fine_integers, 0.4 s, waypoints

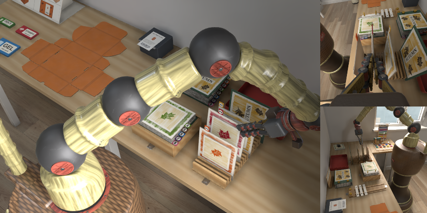R 530 -260 995, -5 72 -69, 100 -2 -9, 1. Base. Camera -253 -620 2075, 49 45 -75, 61 -79 -8
52957,-26049,99536,-17684,-16751,-6627,144,0,0,0

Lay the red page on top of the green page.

53790,-21616,115124,-15769,-13608,-9040,19,-4,-2,-1
